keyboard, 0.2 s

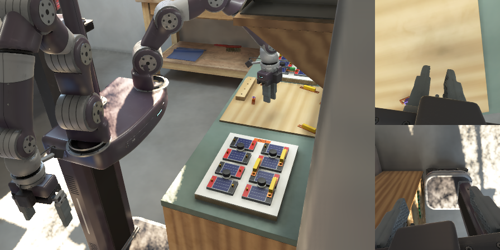R -382 623 572, 1 100 1, -97 0 24, 94. L 278 690 1194, 5 100 -3, -75 2 -66, 24. Base. Camera 782, -4 56 83, 100 7 0

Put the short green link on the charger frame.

L> d9 f1 w53 q8
